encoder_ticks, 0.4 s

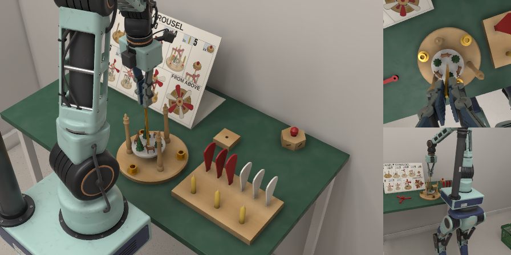R joints 12 8 41 122 -6 51 35, 361 163 228, 1 1 -100, -5 -100 -1, 7. Torso joints 369. Base. Camera -363 -606 1061, 57 48 -67, 64 -77 0
2186,2135,2512,3442,1976,2632,2448,7,369,0,0,2048

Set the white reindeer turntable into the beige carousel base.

2198,2135,2515,3436,1978,2638,2376,0,369,0,0,2048
